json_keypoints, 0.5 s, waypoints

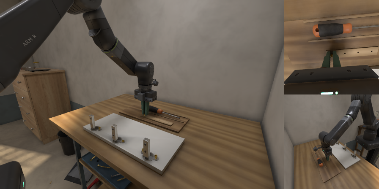R 664 158 833, 0 0 -100, 24 -97 0, 8. Base. Camera 248 -323 1120, 61 74 -28, 77 -64 -1
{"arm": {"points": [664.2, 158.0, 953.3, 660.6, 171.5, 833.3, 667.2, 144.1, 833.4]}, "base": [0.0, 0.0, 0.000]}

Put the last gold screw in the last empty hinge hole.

{"arm": {"points": [662.5, 157.8, 971.2, 660.0, 167.5, 851.2, 664.7, 148.0, 851.2]}, "base": [-0.2, -0.1, 0.000]}
